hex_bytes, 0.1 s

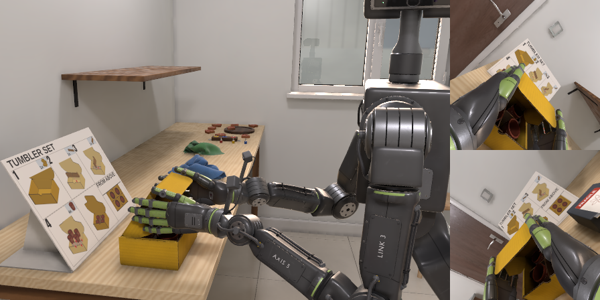R -115 353 982, -65 -3 -76, -76 -2 65, 30, tips 56 103 74, 27 143 96, 4 153 102, -16 148 94, -40 122 87. L -124 352 950, -38 -3 92, 92 1 38, 30, tips 55 -104 74, 27 -144 97, 4 -153 102, -17 -146 96, -40 -125 81. Base. Camera 507, 0 24 97, 100 -1 0

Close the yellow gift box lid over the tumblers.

7F07E97F780581B7E7AF88008008008008008008008008008008008008008008007EF8107F980080F822B148008008008007EA7F8800800800800800800800800800800800800
